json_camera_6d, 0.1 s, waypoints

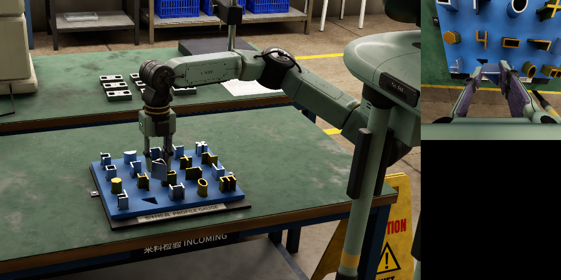R -139 61 1532, -3 90 44, 91 -15 38, 33. Base. Camera 851, 4 -90 -44
{"arm": {"position": [-0.139, 0.061, 1.532], "rotation": [-0.407, -0.415, 0.814, 0.913, -0.152, 0.379], "gripper": 0.033}, "base": [0.000, 0.000, 0.000]}

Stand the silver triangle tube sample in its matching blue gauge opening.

{"arm": {"position": [-0.159, 0.091, 1.526], "rotation": [-0.393, -0.420, 0.818, 0.919, -0.137, 0.370], "gripper": 0.023}, "base": [0.000, 0.000, 0.000]}
